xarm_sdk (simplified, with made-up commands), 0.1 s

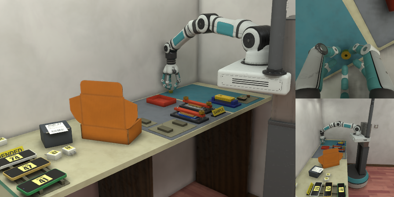R 700 -332 46, -1 0 -100, 98 -21 -1, 43, tips 0 -29 146, 28 -9 147, 17 24 147, -17 24 146, -28 -9 146. Base. Camera -364 1521 600, 54 -79 -28, -83 -55 -3
arm.set_servo_cartesian([700.2, -331.8, 46.5, -179.5, 0.0, 77.6])
arm.set_gripper_position(230)
arm.move_thumb(0.0, -29.2, 146.5)
arm.move_index(27.9, -9.2, 146.6)
arm.move_middle(17.4, 23.8, 146.6)
arm.move_ring(-17.2, 24.0, 146.4)
arm.move_little(-28.1, -9.3, 146.4)
base.move(0.0, 0.0, 0.0)

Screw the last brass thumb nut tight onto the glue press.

arm.set_servo_cartesian([700.3, -331.5, 42.6, -179.8, 0.1, 77.5])
arm.set_gripper_position(231)
arm.move_thumb(0.0, -29.1, 146.1)
arm.move_index(28.3, -9.4, 146.1)
arm.move_middle(17.4, 23.9, 146.7)
arm.move_ring(-17.4, 24.1, 145.9)
arm.move_little(-28.3, -9.3, 146.4)
base.move(-0.1, 0.2, 0.0)
